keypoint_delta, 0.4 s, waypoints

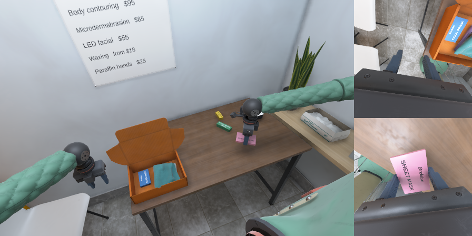R 300 716 641, 0 100 0, 37 0 93, 69. L -427 660 391, 0 100 0, 96 0 29, 50. Base. Camera 856, -7 64 77, 99 12 0

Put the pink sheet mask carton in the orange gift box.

R350490461475499520522499480 L500500500 B500500500
